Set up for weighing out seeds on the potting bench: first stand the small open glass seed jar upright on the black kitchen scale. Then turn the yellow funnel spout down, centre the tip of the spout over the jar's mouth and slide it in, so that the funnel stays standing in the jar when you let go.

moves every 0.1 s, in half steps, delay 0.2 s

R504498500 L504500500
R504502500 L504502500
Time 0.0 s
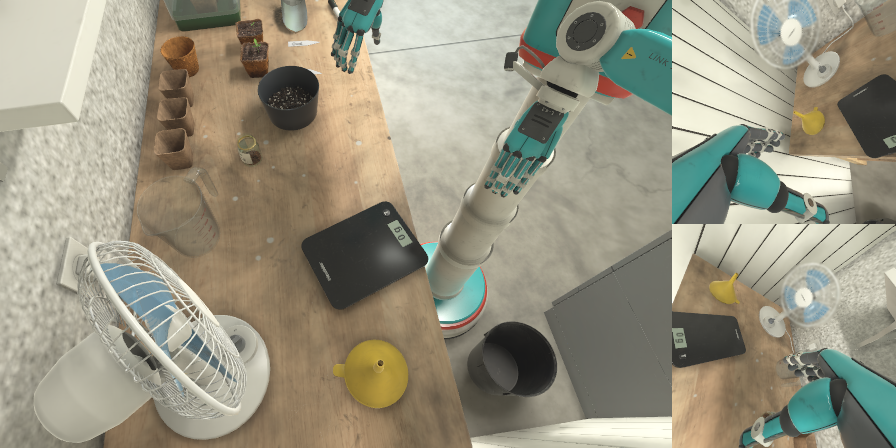C562 R510604375500600500440500420063t510492581i514569582m503570583r492570580l481569568e545574437 L555607323500600500560500580063t510508581i514431582m503430583r492430580l481431568e599562298

R504508500e500514498 L504508500e506526502
R504518502e502530496 L504518502e510550505
R504528502e502540496 L504528500e510560505
R504536500e500546496 L504538500e510566505
R502544500e500550496 L502546500e510570507
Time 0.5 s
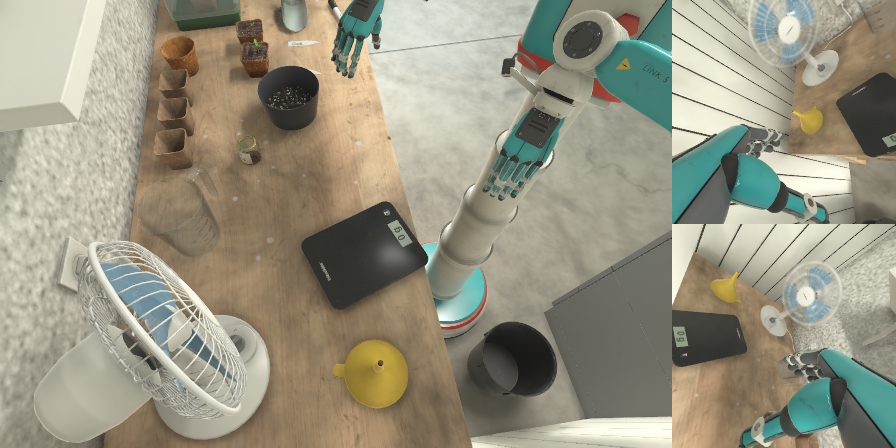C562 R510608376500600500440500420063t510492581i514569582m503570583r492570580l481569568e545579437 L555611323500600500560500580063t510508581i514431582m503430583r492430580l481431568e601571298

R502552500e504552494 L502552500e509574509
R504552500e504550496 L504550500e509568509
R504544500e502546496 L504544502e506560506
R504536500e498542498 L504538502e504552504
R504538502e498542498 L504538500e504552504
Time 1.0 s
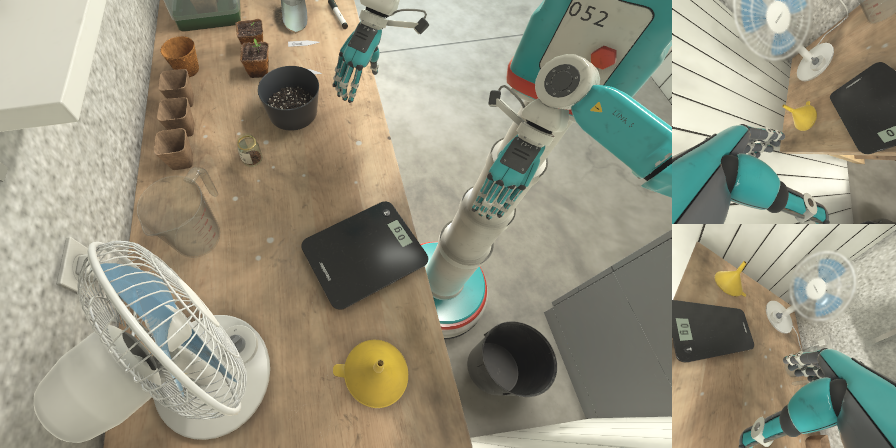C562 R510621375500600500440500420063t510492581i514569582m503570583r492570580l481569568e547592436 L555624323500600500560500580063t510508581i514431582m503430583r492430580l481431568e604589300

R504542502e500546498 L504542500e504556504
R502542500e500548496 L504544500e504558504
R502538500e498546496 L502540500e504554504
R504540500e500544498 L502540500e504554506
R504540500e500542498 L504540500e502552504
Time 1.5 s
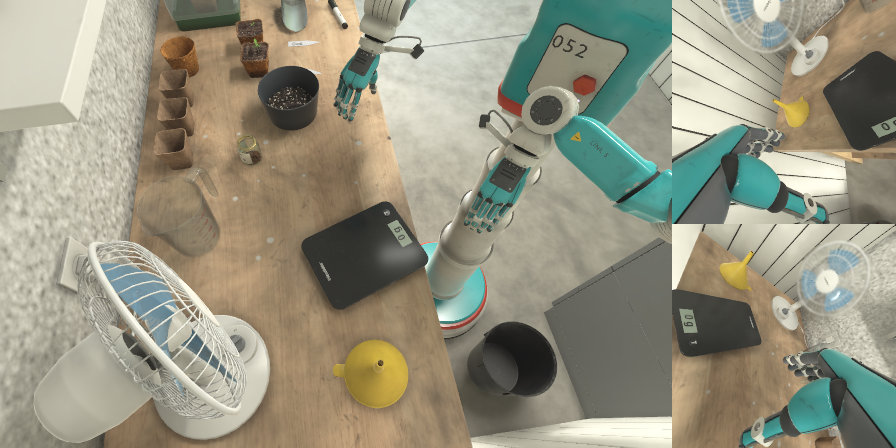C562 R510632376500600500440500420063t510492581i514569582m503570583r492570580l481569568e547604435 L555635323500600500560500580063t510508581i514431582m503430583r492430580l481431568e605604301

R504542500e498544498 L504542500e504554504
R502542500e498546498 L504542502e504556506
R502540500e498544498 L502540502e502554506
R502538502e500546496 L502540500e502552506
R504540502e502550494 L502540500e502552506
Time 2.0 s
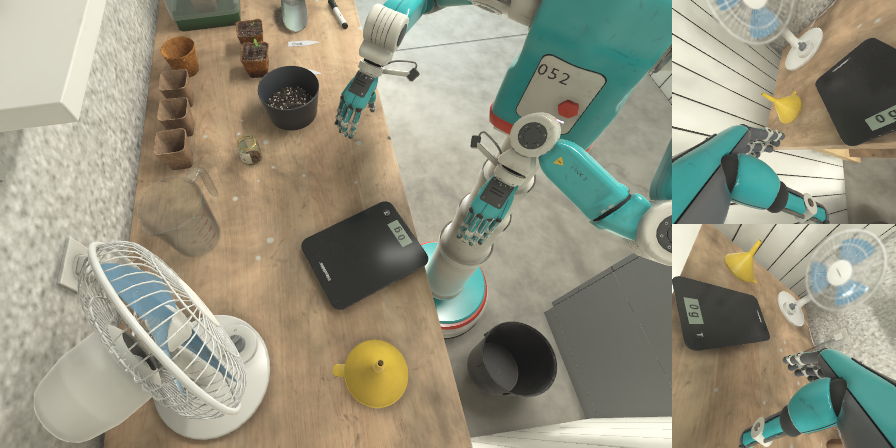C562 R510642375500600500440500420063t510492581i514569582m503570583r492570580l481569568e547614435 L555645323500600500560500580063t510508581i514431582m503430583r492430580l481431568e605615302

R504542500e503552492 L504542500e504556506
R502542500e503552492 L504542500e503556508
R502540500e503550492 L504540500e503556508
R502540500e500548494 L502538500e501554508
R502542500e498544496 L502540502e501558510
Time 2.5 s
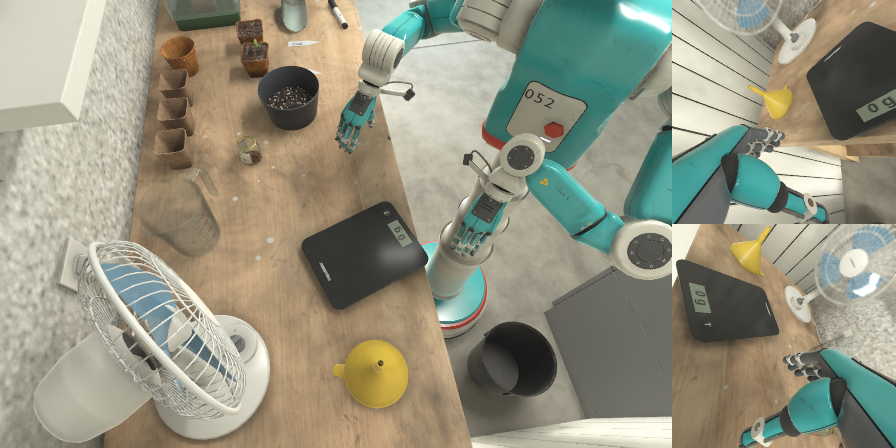C562 R510655375500600500440500420063t510492581i514569582m503570583r492570580l481569568e549630434 L555658323500600500560500580063t510508581i514431582m503430583r492430580l481431568e606633305

R502538502502500500500e496542498 L502538502e501558512
R502530502e492538499 L504530500e499556512
R502520500e492528499 L504520500e501546512
R504512500e496514500 L504510500e501530512
Re498504500 Le503514510
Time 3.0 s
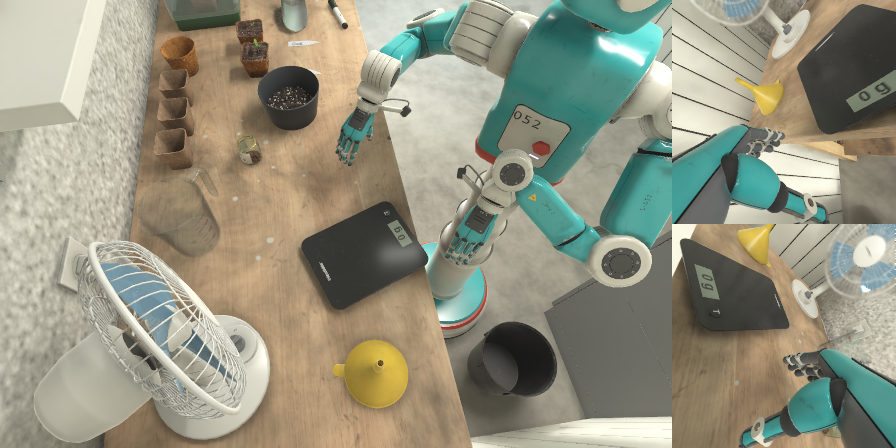C562 R509664376500600501440501420063t510492581i514569582m503570583r492570580l481569568e548640433 L555666323500600500560500580063t510508581i514431582m503430583r492430580l481431568e607648308

hold
L502500500
hold
hold
hold
Rr500493501l500499501
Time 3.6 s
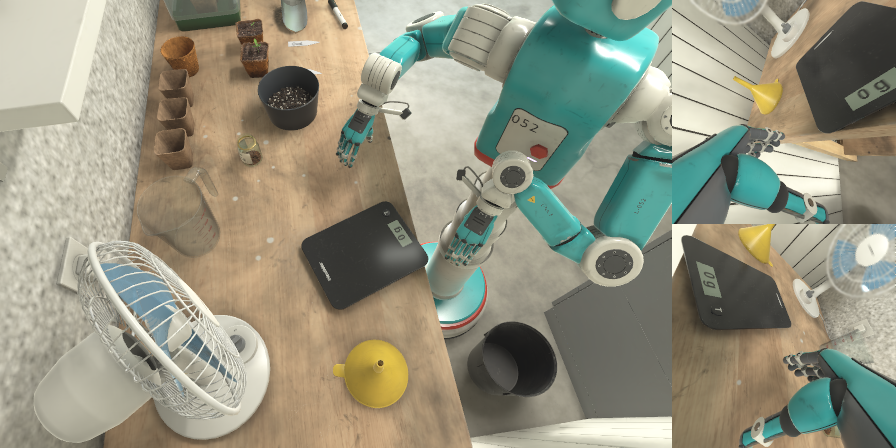C562 R510665376500600501440501420063t510492581i514569582m503570583r492570580l481569568e548640433 L555667323500600500560500580063t510508581i514431582m503430583r492430580l481431568e607649309

Ri501500500m501500500r500472496l501484505
Ri502500500r501461481l504464497
Rm501500500r502467465l505460479
Rm501500500r502485469l503475470
Rl501493477
Rl500500489
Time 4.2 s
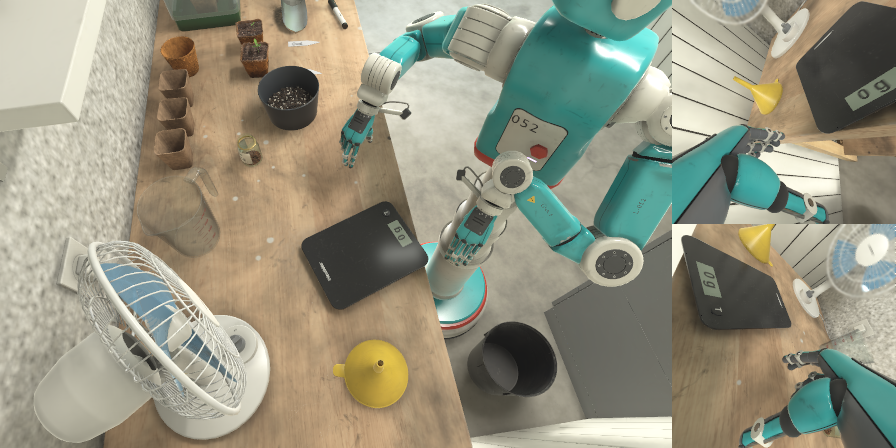C562 R510665376500600501440501420063t510492581i516569582m504570583r493527554l486527557e548640433 L555667323500600500560500580063t510508581i514431582m503430583r492430580l481431568e607649309

hold
Rr500500499l500500498
Lr500507501l500501501
Li501500500m501500500r500528496l501516505
Li502500500r501542478l504536497
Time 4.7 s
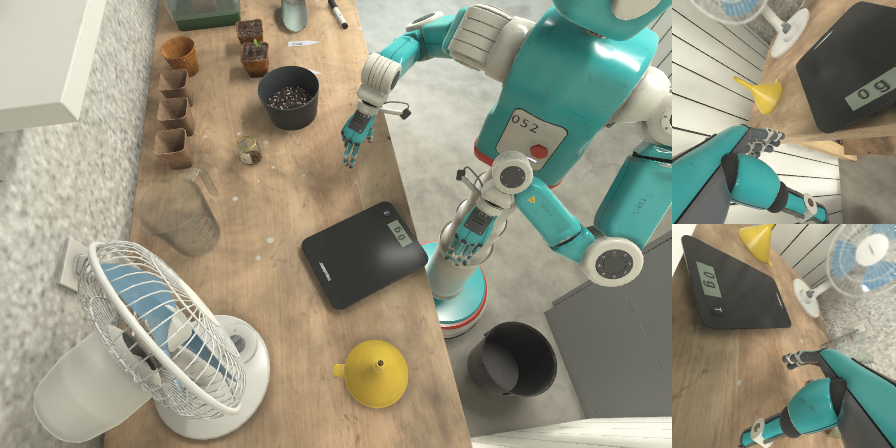C562 R510665376500600501440501420063t510492581i516569582m504570583r494527544l486525540e548640433 L555667323500600500560500580063t510508581i514431582m503430583r492431581l481432568e607649309

Lm501500500r502533465l505540479
Lr501514470l503525470
Ll501507476
Ll500500490
hold
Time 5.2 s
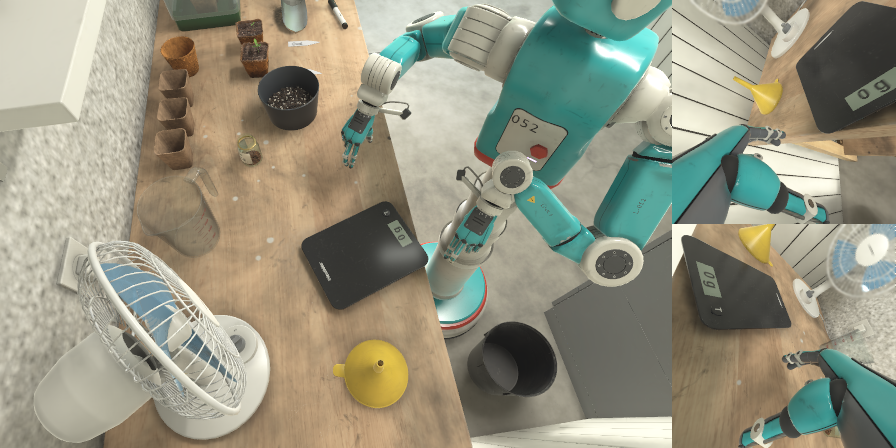C562 R510665376500600501440501420063t510492581i516569582m504570583r494527544l486525540e548640433 L555667323500600500560500580063t510508581i516431582m504430583r493473546l486475544e607649309

R485496509498506498500 Lr500500499l500500499
R456492521492518497500
R436490530490526499500
R426490533488532499500 Ll500500499
R423490535488534499500
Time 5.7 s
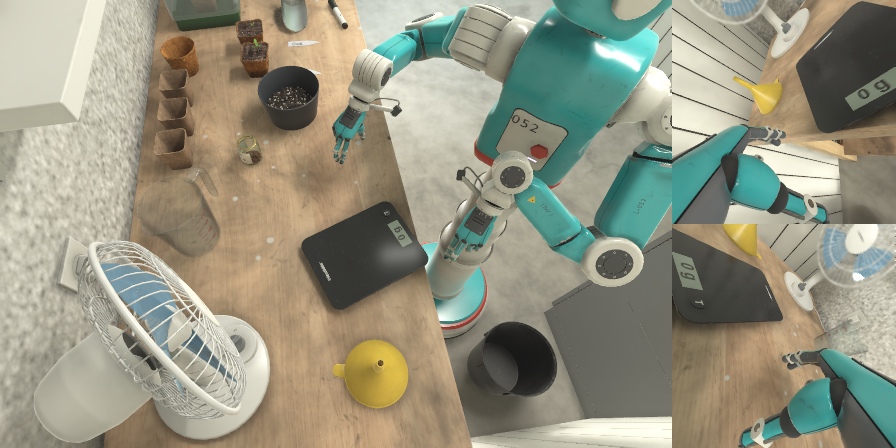C562 R501663379502600496431498427063t510492581i516569582m504570583r494527544l486525540e547640433 L555667323500600500560500580063t510508581i516431582m504430583r493473544l486475541e607649309

R428490533488534499500
R432490531486534499500
R434492529486534499500
R438492526488534499500
R442492524488534499500
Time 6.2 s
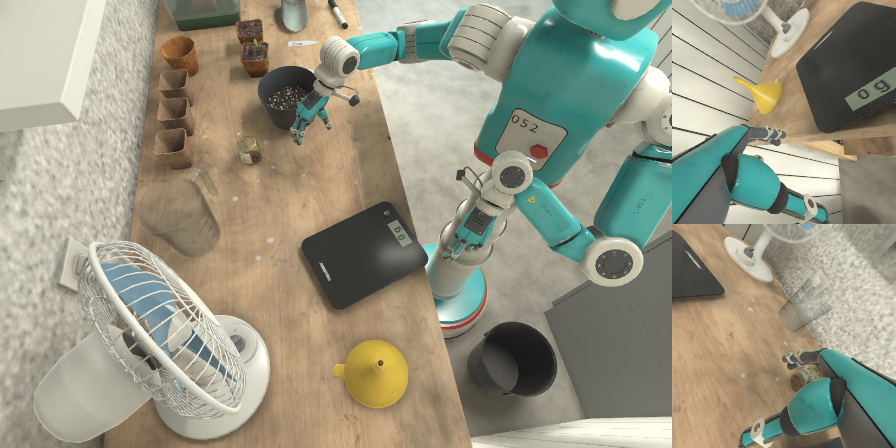C562 R481661388500599484412492453063t510492581i516569582m504570583r494527544l486525540e541641430 L555667323500600500560500580063t510508581i516431582m504430583r493473544l485475540e607649309

R446492522488534499500
R450492521488534499500
R453494519488536499500
R457494517486536499500
R461494515486534499500
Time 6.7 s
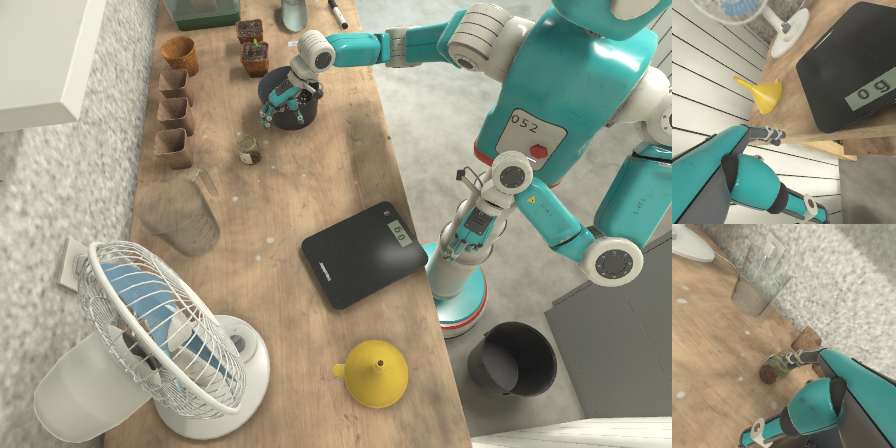C562 R466660394495596473402490484063t510492581i516569582m504570583r494527544l486525540e534641426 L555667323500600500560500580063t510508581i516431582m504430583r493473544l485475540e607649309

R465496514488534499500
R467496512488534499500
R471494508486534499500
R475496506486534499500
R480498505488534497500
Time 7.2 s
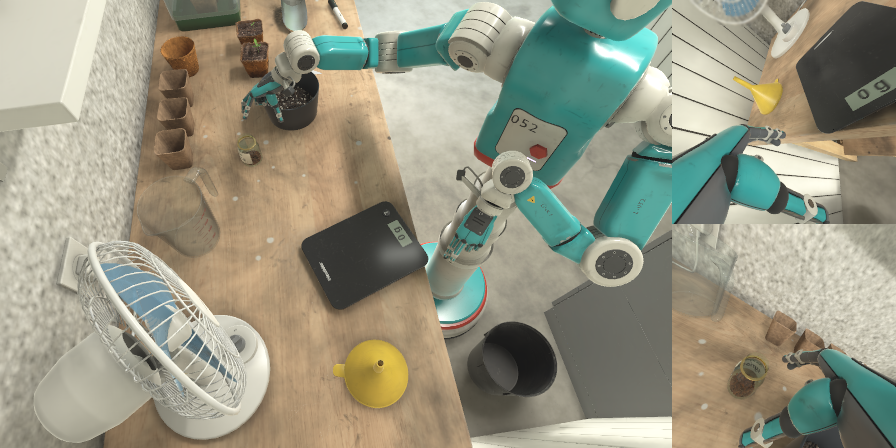C562 R456659397487593465401491513063t510492581i516569582m504570583r494527544l486525540e530641422 L555667323500600500560500580063t510508581i516431582m504430583r493473544l485475540e607649309

R482498503488534497500
R486498501486534499500
R490498499486534499500
R494498498488534499500
R498498498492526499500
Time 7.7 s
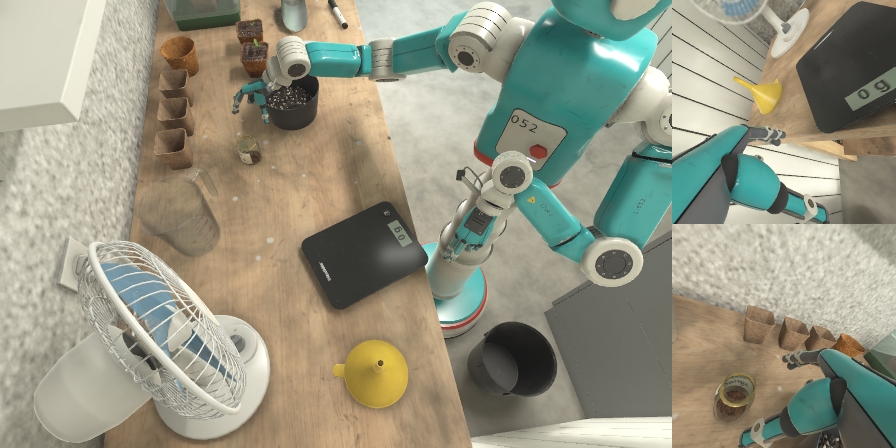C562 R450659397476588459412497547063t510492581i516569582m504570583r494527544l486525540e525642417 L555667323500600500560500580063t510508581i516431582m504430583r493473544l485475540e607649309

R502498498496512500500
hold
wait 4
R506496500
hold
hold
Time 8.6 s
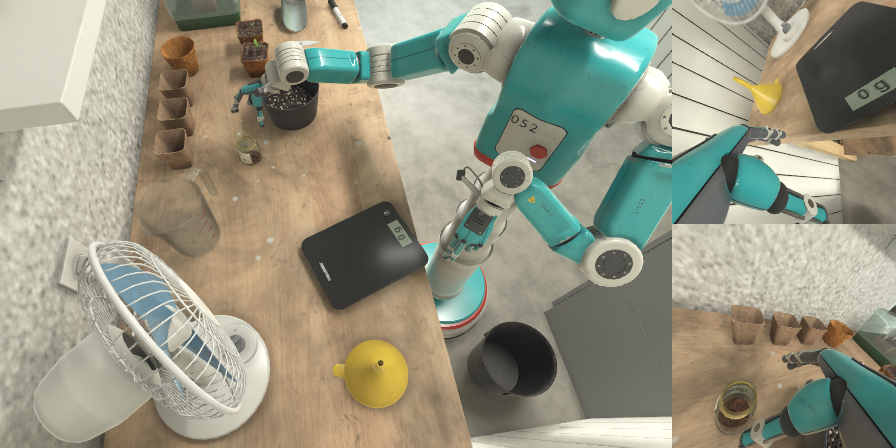C562 R449659397471587459418500557063t510492581i516569582m504570583r494527544l486525540e525643415 L555667323500600500560500580063t510508581i516431582m504430583r493473544l485475540e607649309

R504502500
R502518496
R499536490
R497548484
R495552482
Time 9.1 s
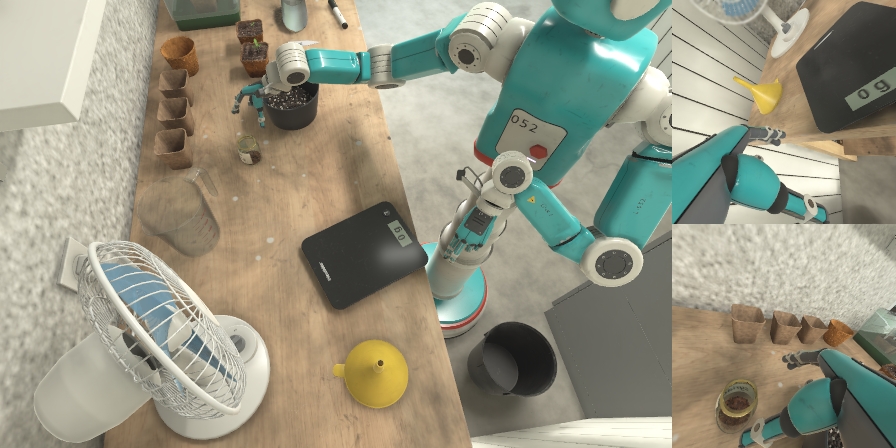C562 R449660396471586459418500557063t510492581i516569582m504570583r494527544l486525540e525644414 L555667323500600500560500580063t510508581i516431582m504430583r493473544l485475540e607649309

R495548482e493504481
R495538484
R495530488
R495522490
R498510494
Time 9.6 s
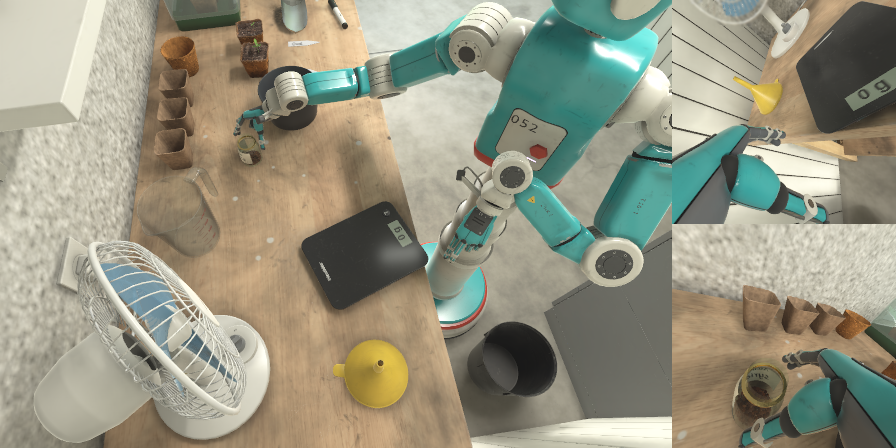C562 R447674391471586459418500557063t510492581i516569582m504570583r494527544l486525540e524646409 L555667323500600500560500580063t510508581i516431582m504430583r493473544l485475540e607649309

hold
R504498500
hold
Rt500507501i500495501m500494500 Lt500493501i500505501m500506500
Rt500514501i500486501m500488500 Li500507501m500512500
Ri500488500m500488500 Lt500494500i500506500
Rt500503500i500499500m500499500 Lt500496500i500504500m500505500
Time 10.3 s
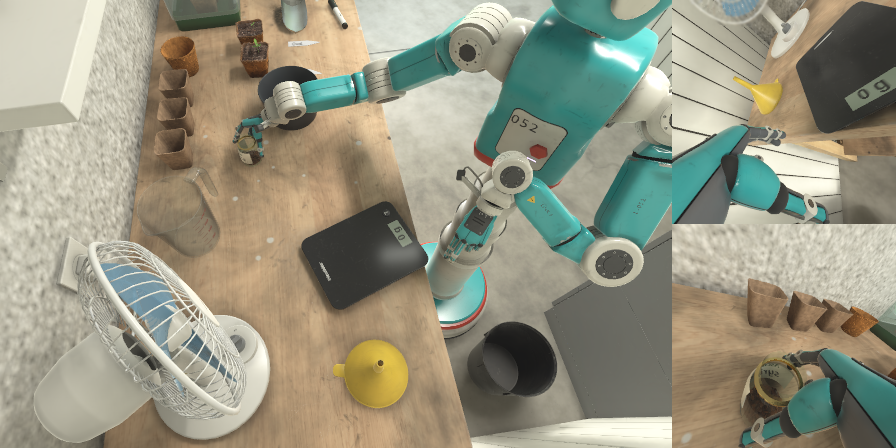C562 R446676390471587459418500557060t510496582i516566583m504566583r494527544l486525540e524646408 L555667323500600500560500580060t510504582i516434583m504434583r493473544l485475540e607649309

Rt500507500i499499500m500499500r500500499l500501499 Lt500495500i500504500m500502500
Rt501515500i499495501m500495500r500500498l501500498 Li500501500m500502500
Rt501519498i499490500m500491499l501500498 Lt500491500i500504500m500505499r500500499l501499499
Ri500490500m500490499r500500498l501500498 Lt500497500i500501500m500502500
R504494500 L502498498500500502500t500501500i500502500m500498500
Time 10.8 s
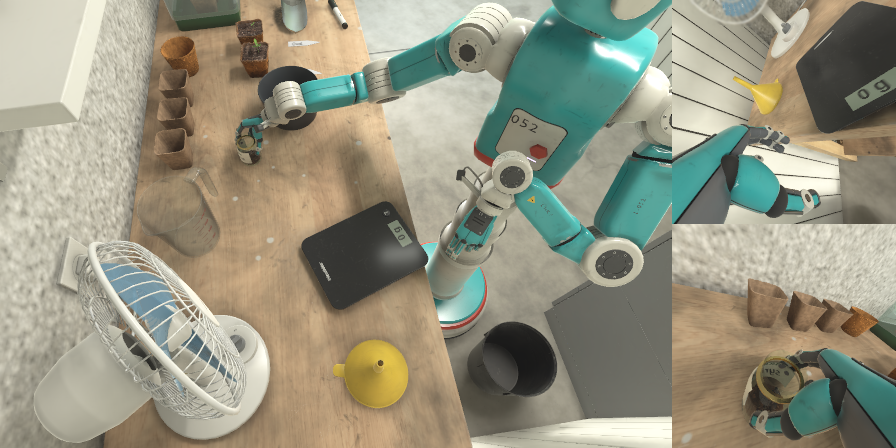C562 R446676390471587459418500557044t510505583i515560583m504560583r494527542l486526538e524646408 L555667323500600500560500580045t510496582i516440583m504443583r493473544l485475540e607649309

R504472500r500500498l500500498 L499494482502496506500
R506448496500498500500m500492499 L495490462503492512500
R520434477500490500500r500500498 L490486443503488518500
R535430456500480500500 L487482435504484522500
R549446435500470500500 L485480431504482524500
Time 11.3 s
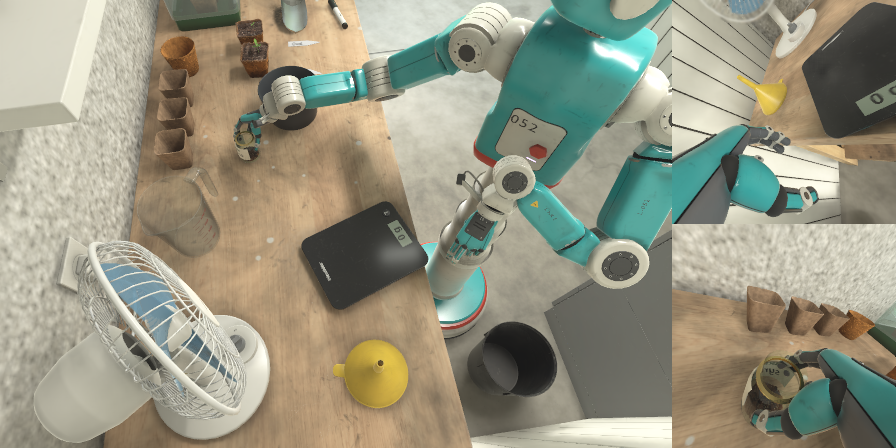C562 R447669389472587458417500556043t510505583i516559583m504559583r494527540l486526536e524645410 L553666318494600502557502582043t510496582i516442583m504442582r493473543l486474539e611648306

R556466422500464500500r499500498l500501499 L483482429504482526500
R560480416500462500500 L481482430504484526500
R564488416500462500500 L483482435506484526500
R566492418498460500500e500504494 L482482441506482526500e505490490
R566494422498460500500 L482484445504482526500
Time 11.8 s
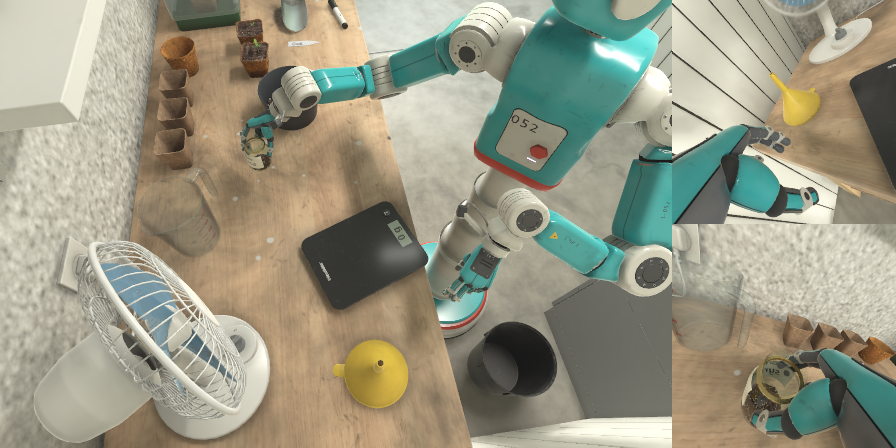C562 R460659370485587453405500530043t510505583i516559583m504559583r493527537l486527535e525647409 L547661299471596504542509590044t510496582i516442583m504442582r493473543l486474539e615646303

R567496425500460500500 L482484449504482526500
R571496427500460500500 L481484453506482526500
R573498429500460500500 L481486455506482526500
R575498431498462500500 L481486459504482526500
R577500435498462498500 L483488463504482526500
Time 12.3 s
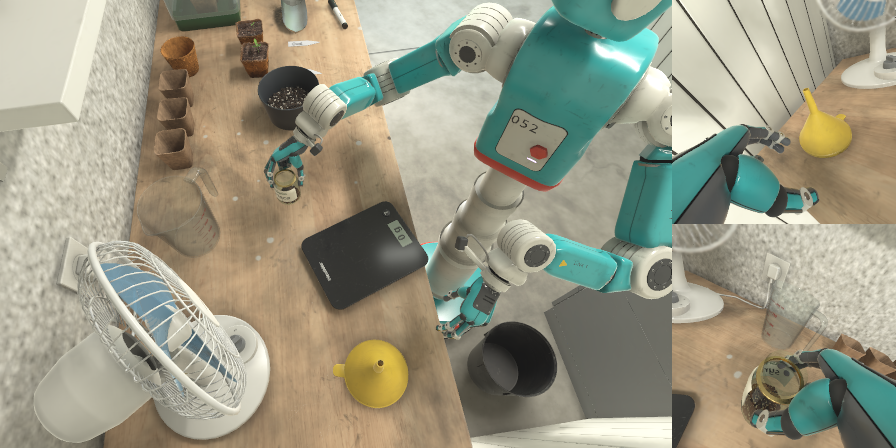C562 R477658349503587451400500494043t510505583i516559583m504559583r493527537l486527535e525648407 L540656285449586503524511597044t510496582i516442583m504442582r493473543l486474539e614645303

R578502439500460498500 L482488467504482526500
R580508439500460500500t503517498i498491500r500501500l500501499 L480488471506482526500
R578514441498462500500 L480488475506482526500
R568524451498468500500 L479488479504482526500
R553532464500476500500 L479490482504482526500
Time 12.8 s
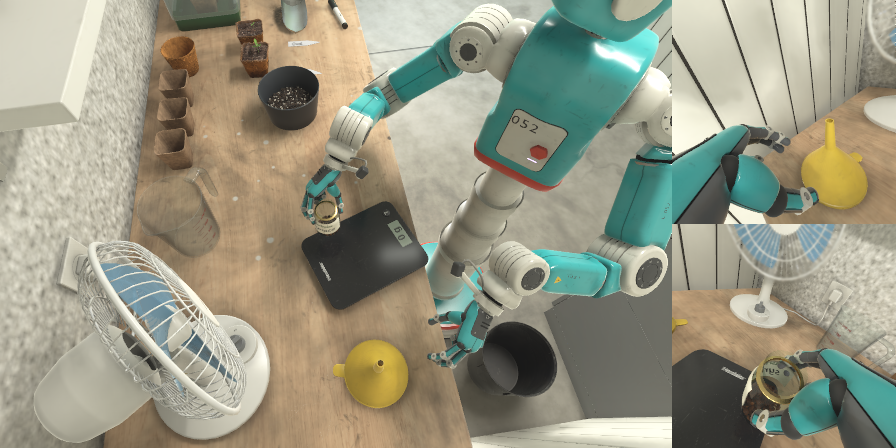C562 R497660332520587454408500460044t510505583i516559583m504559583r493527537l486527534e526651400 L534653275430571497505509600044t510496582i516442583m504442582r493473543l486474539e609646305

R531538480500486500500t500517498r500501499 L481490487504482526500
R515538493500492500500 L481492491504484524500
R506532498 L482492493504486522500e475498508
R504524500 L486494495505488518500
R502514502 L494496500503492510500
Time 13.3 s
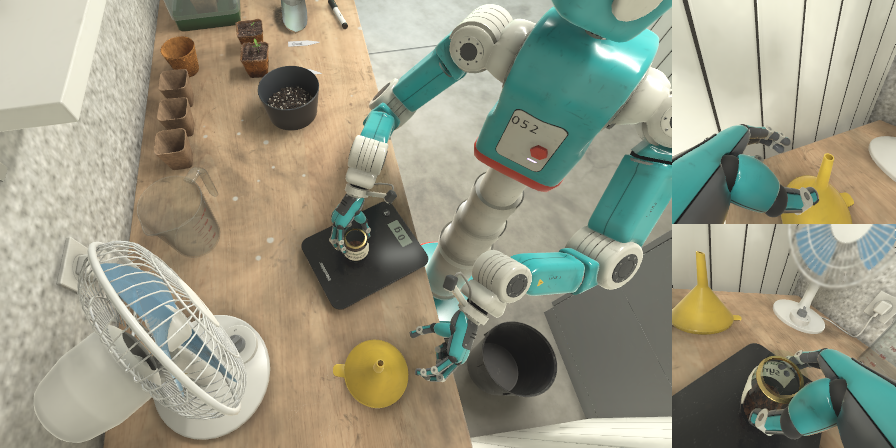C562 R506669325527587458416500446044t511505583i515559583m504559583r493528537l486528534e530654398 L527650271416554488488503599044t510496582i516442583m504442582r493473543l486474539e603648309

R502504502
Rt500517498i500491500
hold
L502498500
hold
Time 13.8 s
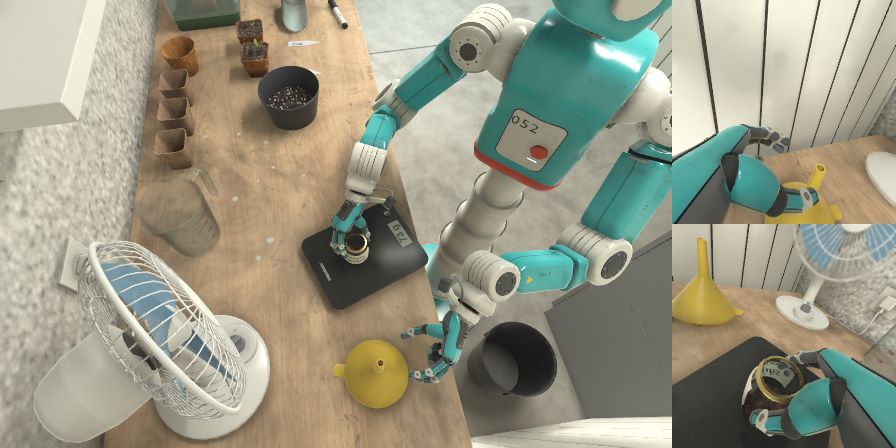C562 R506672325527587458416500446044t510505583i515559583m504559583r493528537l486528534e530654399 L525650270414548485483500599044t510496582i516442583m504442582r493473543l486474539e602648310

hold
hold
hold
Rt500510499i500495500m500495500 L500508500t500496500i500504500m500505500
Rt500502500i500499500m500499500 L496520500
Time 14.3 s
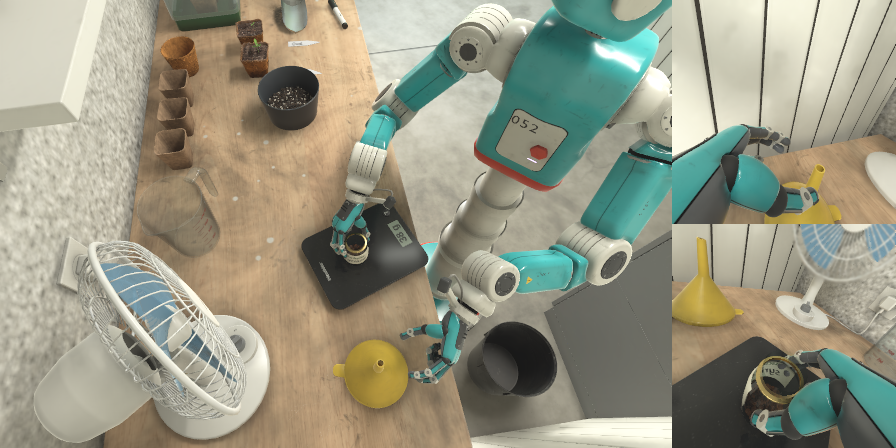C562 R506672325527587458416500446043t510505583i516559583m504559583r493528537l486528534e530654399 L525650270414549485483500599044t510496582i516442583m504442582r493473543l486474539e601648310

Rt500498500i500502500m500502500 L492528499500498500500t500496500i500504500m500505500
Rt500497500i500504500m500504500 L490532499t500499500i500501500m500501500
Rt500492500i500506500m500508500r500500501l500500501 L488534499500498500500t500492499i500504499m500504499
R502494502t501489499i500508499m500509500r500498502 L486532497t500497500i500502500m500501500
R497474510t501492499r500499503l500499503 L486528497t500490498i500506499m500505499r500500499
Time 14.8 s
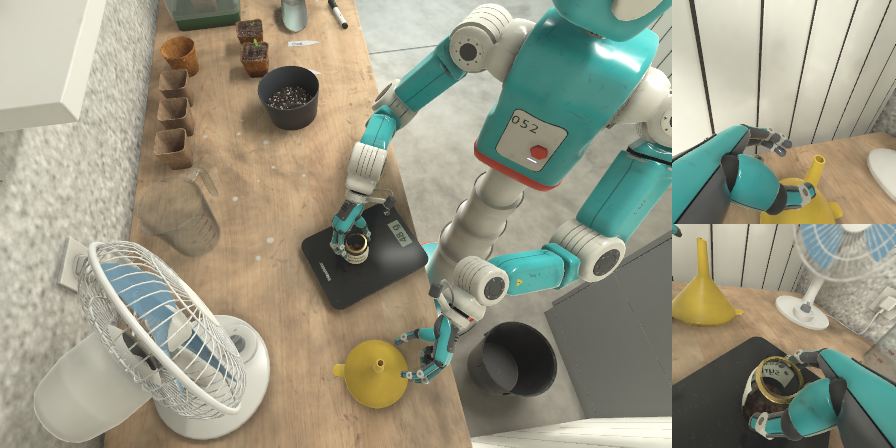C562 R506672325527587458416500446048t509503582i516561583m504561583r493528537l486528534e530654399 L523655270414549484482500598035t510492582i516447583m504447583r493473543l486474539e599648312

R491452515r500498503l501498503 L486524497t500502500i500499500m500499500r500500501
R488442521r500500504l501499503 L486518497r500500501
R488440521r500500503l500500503 L486514497500498500500m500498501
R491448519i500501500 L486510499
R493460516498502500500r500500501l500500501 L490508499e480480497
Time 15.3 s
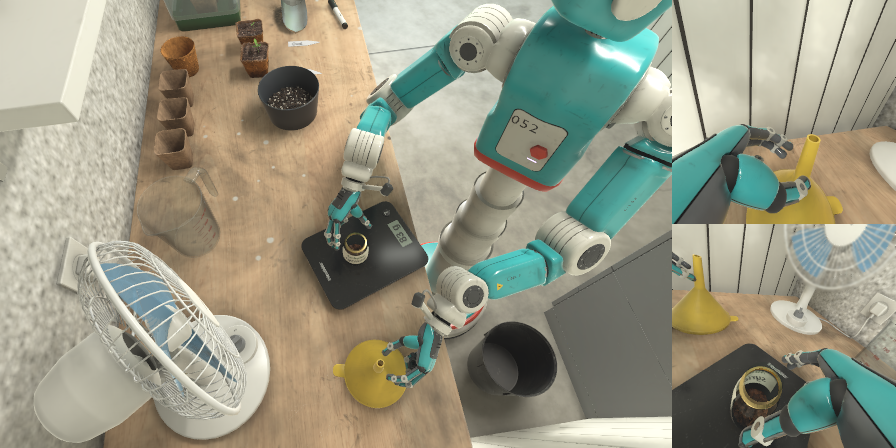C562 R504662328527587458416500446063t510493581i516569582m504570583r493526541l486526537e526651401 L518663268414549484481500598030t510488582i516449582m504449582r493473544l486474539e593646314

R497476508r500500501 L498504498
R502490502500500500500
L504498502
hold
Rt500506501i500496501m500494500 Lt500495500i500505500m500505500
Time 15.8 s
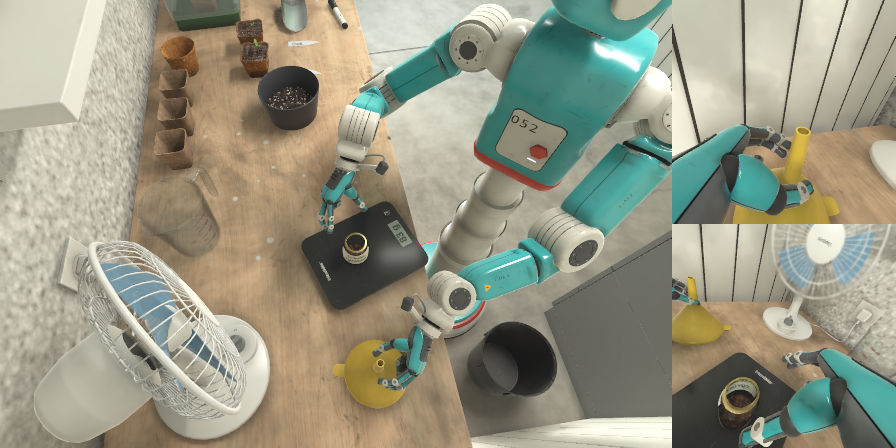C562 R502655330527586458416500446063t510493581i516569582m504570583r493527543l486526539e523648401 L515665268414549483481500598031t510490582i516448582m504448583r493473544l486474539e590644314

Rt500507501i500488501m500488500
Lt500495500m500505500
Rt500504500m500496500 Lt500496500i500504500m500505500
Rt499503500i500500499m500498500 Lt500496500i500504500m500505500
Rt500504500 Lt500496500i500504500m500505500
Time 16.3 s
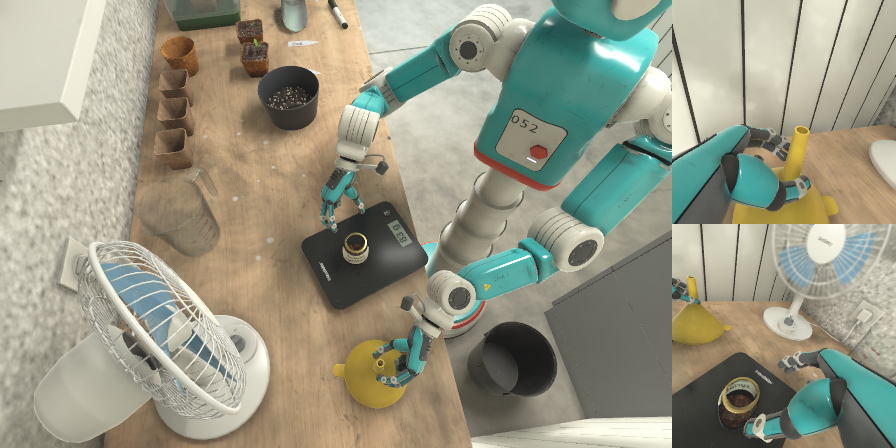C562 R502655330527586458416500446050t510499582i516558584m504560583r493527543l486526539e523648401 L515665268414549483481500598022t510485582i516453582m504453583r493473544l486474539e590644314

Rt500502500i499500500m500498500 Lt500496500i500504500m500505500
Rt500508500i499496500m500495499r500500499 Lt500501500i500504500m500500499
Rt500501500i500499500m500499500r500500501 Li500504500
Rt500507500i500496500m500497500r500500499 Lt500496499i499500500m500503499
Rt500498500i500502500m500502500r500500501 Lt501489497i499502499m500506498r500500499
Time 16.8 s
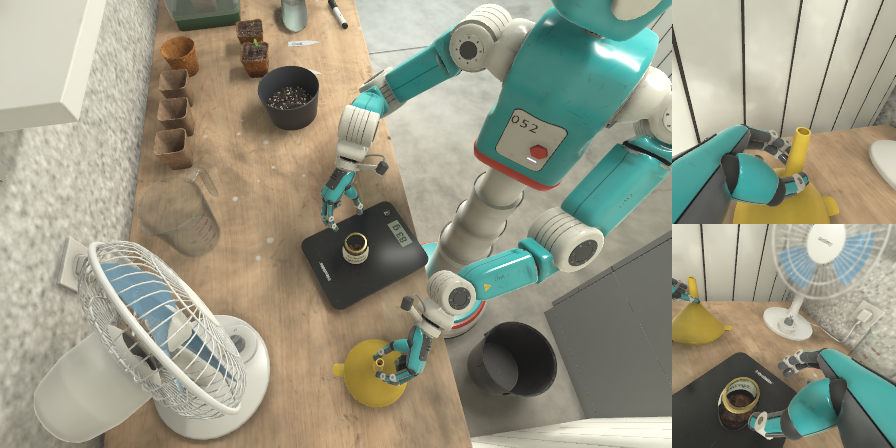C562 R502655330527586458416500446040t510506583i515556583m504556583r493527543l486526539e523648401 L515665268414549483481500598016t510484582i516458583m504457583r493473544l486474539e590644314

Ri500502500m500502500 Lt501486496i499503498m500507498r500500498l500500498
Lt500490498i500503499m500505499
Lt500490498i500504499m500506498r500500498
R504498500500498502500 L506494500t500489497m500507497r500500498l500500498
R506490500498492504500 L506472504496502500500
R506480498496486504500 L507452509492502497500t501489497r500500498
R506474496496484506500 L509448515480500495500
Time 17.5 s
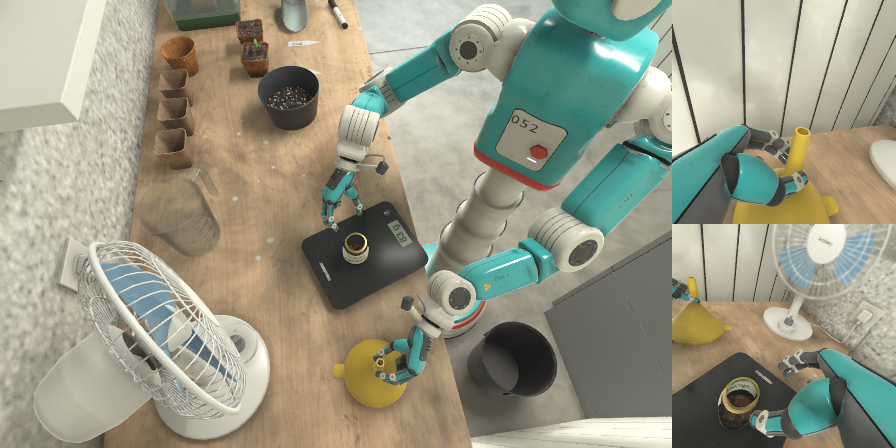C562 R502655330527587458416500445043t510505583i515558583m504558583r493527544l486526539e523648401 L515664268414549483481500598013t510482582i516459582m504459583r493473541l486474536e591644314

R506474494498484506500 L509456519470500494500r500500498l500499499
R506474496498482506500 L509468521465502491500
R506474496496482506500 L509478521463502491500
R506474496496482506500 L509486521463500491500
R508474495496482504500 L509490521465500491500
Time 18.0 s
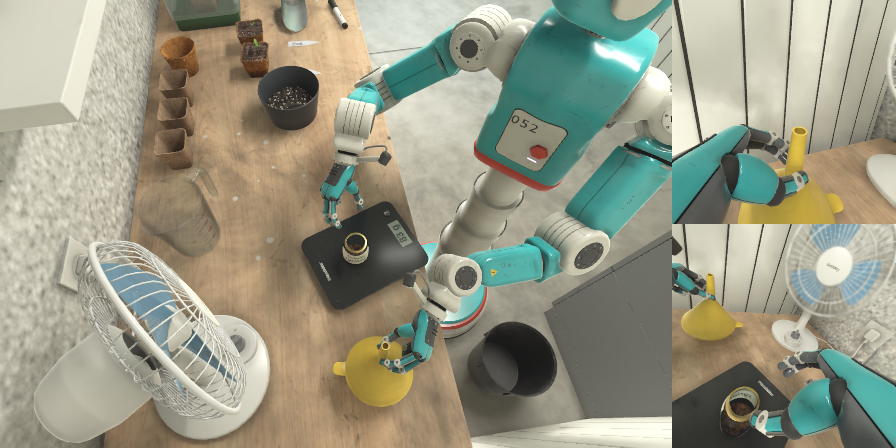C562 R503649329529587459425494434043t510505583i515558583m504558583r493527544l486526539e521646401 L516654271417549474483521596013t511482582i516459582m504459583r493473538l486473535e594646313

R508474495496482504500 L508492523465502491500
R506474496496482506500 L509492521463502491500
R506474496496484506500 L509492521463502491500e504502496
R506476496496484506500 L509492521464500493500
R506476494496482506500 L509492521464500493500
